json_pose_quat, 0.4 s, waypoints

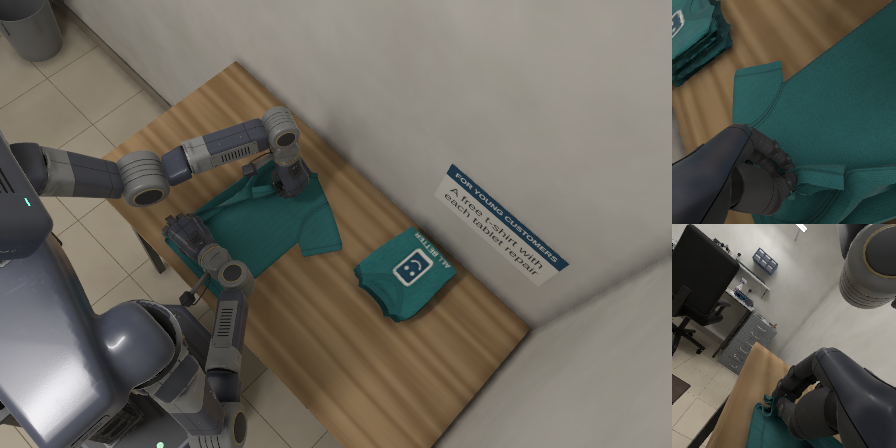R 296 69 827, 1 58 -81, 0 81 58, 0, tips 14 50 120, 22 58 126, 4 59 126, -13 51 122, -28 52 109. L 559 -5 841, -1 45 -89, -3 89 45, 0, tips 20 -49 120, 23 -61 127, 5 -47 122, -12 -49 122, -28 -51 109. Base. Camera 100 -472 2163, 34 20 -92, 69 -71 10
{"right": {"position": [0.296, 0.069, 0.827], "rotation": [0.004, 0.002, 0.952, 0.305], "gripper": 0.000, "thumb": [0.014, 0.050, 0.120], "index": [0.022, 0.058, 0.126], "middle": [0.004, 0.059, 0.126], "ring": [-0.013, 0.051, 0.122], "little": [-0.028, 0.052, 0.109]}, "left": {"position": [0.559, -0.005, 0.841], "rotation": [0.001, 0.018, -0.972, -0.232], "gripper": 0.000, "thumb": [0.020, -0.049, 0.120], "index": [0.023, -0.061, 0.127], "middle": [0.005, -0.047, 0.122], "ring": [-0.012, -0.049, 0.122], "little": [-0.028, -0.051, 0.109]}, "base": [0.000, 0.000, 0.000]}

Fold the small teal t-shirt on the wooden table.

{"right": {"position": [0.295, 0.069, 0.824], "rotation": [0.002, 0.002, 0.947, 0.321], "thumb": [0.020, 0.075, 0.104], "index": [0.019, 0.034, 0.115], "middle": [0.004, 0.046, 0.120], "little": [-0.027, 0.052, 0.109]}, "left": {"position": [0.559, -0.011, 0.828], "rotation": [0.001, 0.004, -0.970, -0.244], "gripper": 0.001, "thumb": [0.021, -0.075, 0.104], "index": [0.019, -0.034, 0.115], "middle": [0.005, -0.045, 0.120]}}
